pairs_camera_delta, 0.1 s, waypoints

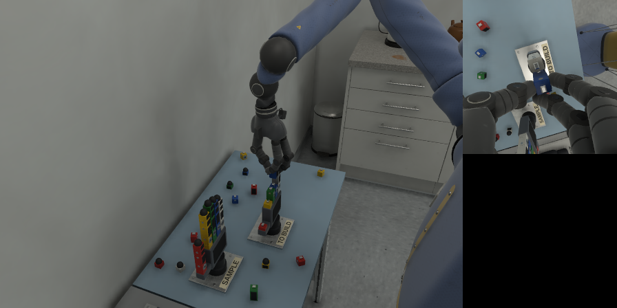R 121 37 1177, 13 84 53, 72 29 -63, 3, tips 0 -15 174, 15 20 178, -15 0 175. Base. Camera 941, -4 -83 -55

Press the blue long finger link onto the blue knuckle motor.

position x=+1 y=+2 z=+2 rotation rx=-0.7 ry=-2.9 rz=-1.9 grip=-3 thumb thumb_x=+0 thumb_y=+31 thumb_z=-18 index index_x=+0 index_y=-35 index_z=-18 middle middle_x=+0 middle_y=-16 middle_z=-8 | base forward=+0 left=+0 turn_left=+0.0
